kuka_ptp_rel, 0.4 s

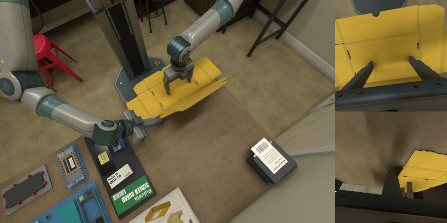R joints 39 38 -54 81 93 -63 -69, 607 -145 32, 0 69 -72, -100 0 0, 0. L joints 59 22 -91 101 59 -83 81, 502 45 15, 0 0 -100, 1 100 0, 117. Torso joints 804. Base. Camera 834 -190 718, -33 15 -93, 54 84 -6

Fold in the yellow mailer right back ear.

R: PTP_REL {A1 -3.70, A2 3.34, A3 -0.96, A4 13.92, A5 -8.44, A6 5.07, A7 11.15}
L: GRIP(117.6)
